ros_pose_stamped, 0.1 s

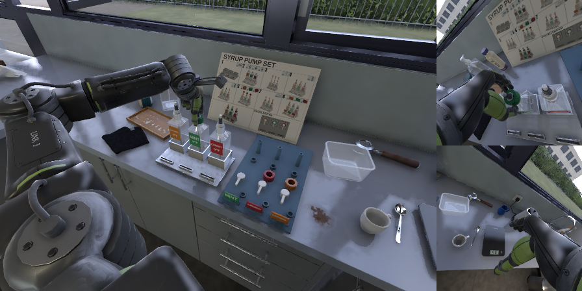R 585 -107 372, 0 0 -100, 100 0 0, 96, tips 15 -12 123, 21 106 124, 4 106 125, -13 107 122, -28 104 102. L 431 564 178, 0 0 -100, -73 -68 0, 39, tips 15 -20 124, 24 -73 126, 6 -74 125, -10 -40 62, -22 -40 58. Base. Head 48 41. Camera 79 66 579, 50 56 -66, 74 -67 0
right_pose: {position: {x: 0.5850, y: -0.1073, z: 0.3716}, orientation: {x: -0.707, y: -0.707, z: 0.002, w: 0.001}}
right_gripper: {position: 0.0960}
right_thumb: {thumb_x: 0.0150, thumb_y: -0.0120, thumb_z: 0.1231}
right_index: {index_x: 0.0211, index_y: 0.1056, index_z: 0.1242}
right_middle: {middle_x: 0.0040, middle_y: 0.1063, middle_z: 0.1253}
right_ring: {ring_x: -0.0125, ring_y: 0.1067, ring_z: 0.1216}
right_little: {little_x: -0.0281, little_y: 0.1044, little_z: 0.1022}
left_pose: {position: {x: 0.4312, y: 0.5643, z: 0.1775}, orientation: {x: 0.918, y: -0.397, z: 0.000, w: 0.000}}
left_gripper: {position: 0.0390}
left_thumb: {thumb_x: 0.0145, thumb_y: -0.0196, thumb_z: 0.1240}
left_index: {index_x: 0.0238, index_y: -0.0732, index_z: 0.1257}
left_middle: {middle_x: 0.0063, middle_y: -0.0739, middle_z: 0.1249}
left_ring: {ring_x: -0.0097, ring_y: -0.0401, ring_z: 0.0625}
left_little: {little_x: -0.0216, little_y: -0.0397, little_z: 0.0578}
base: {forward: 0.0000, left: 0.0000, turn_left: 0.000}
head: {pan: 0.840, tilt: 0.712}

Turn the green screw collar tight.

right_pose: {position: {x: 0.5849, y: -0.1077, z: 0.3715}, orientation: {x: -0.707, y: -0.707, z: 0.001, w: 0.001}}
left_pose: {position: {x: 0.4309, y: 0.5639, z: 0.1780}, orientation: {x: 0.984, y: -0.176, z: 0.000, w: 0.001}}
left_thumb: {thumb_x: 0.0146, thumb_y: -0.0194, thumb_z: 0.1240}
left_index: {index_x: 0.0238, index_y: -0.0731, index_z: 0.1257}
left_middle: {middle_x: 0.0063, middle_y: -0.0741, middle_z: 0.1248}
left_ring: {ring_x: -0.0097, ring_y: -0.0401, ring_z: 0.0645}
left_little: {little_x: -0.0215, little_y: -0.0396, little_z: 0.0594}
base: {forward: 0.0000, left: 0.0001, turn_left: 0.000}
